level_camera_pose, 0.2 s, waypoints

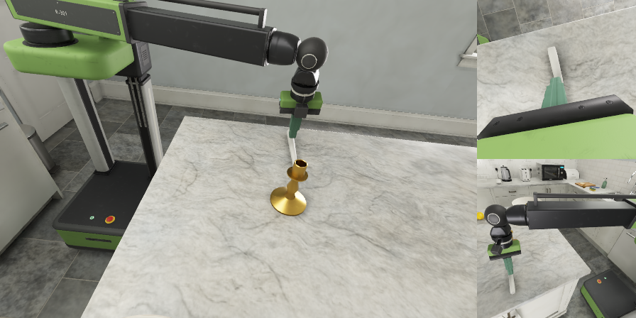R 209 381 608, 10 98 20, 99 -9 -8, 0. Camera 1352, 5 64 77, 100 -9 0
R552595402510598520599491492000

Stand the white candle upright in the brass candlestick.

R554595403510597520599491493040
